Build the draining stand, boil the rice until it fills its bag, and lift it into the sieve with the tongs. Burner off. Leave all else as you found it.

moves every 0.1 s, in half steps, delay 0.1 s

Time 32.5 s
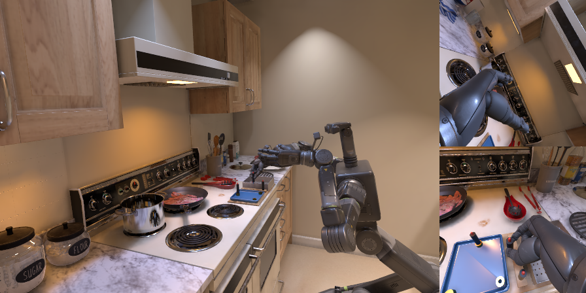C509 R546617652455582464439501579003t514534624i516558625m507545563r490541557l478541551e636587710 L555556545443483580582489556096t515512623i521394624m504394625r487393622l472396602e604627479

R494496398r500502499
R495498395
R496498397 L504496502
R497498399
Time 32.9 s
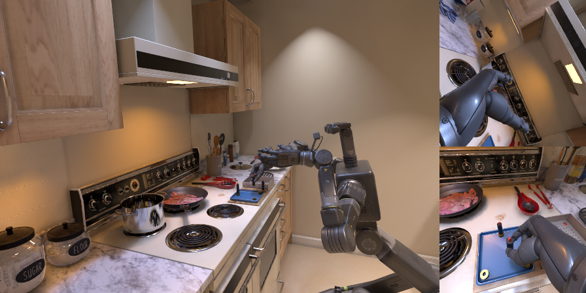C509 R544616631455582465439501579002t514534624i516558625m507545563r490543556l478542551e626584696 L554556545443483580582489556096t515512623i521394624m504394625r487393622l472396602e604627479

R496506413e464490426
R497518437e474498446
R499530463
R502534487
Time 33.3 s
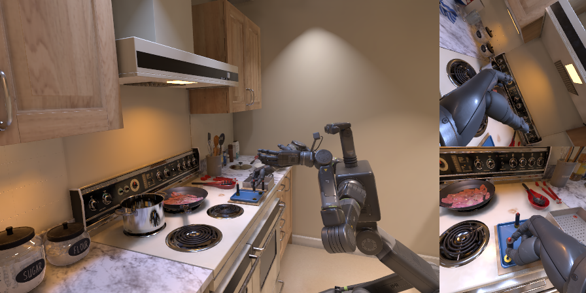C509 R543619615455582465439500579002t514534624i516558625m507545563r490543556l478542551e618582682 L554556545443483580582489556096t515512623i521394624m504394625r487393622l472396602e604627479

R504526500
R504510502
hold
R503498501
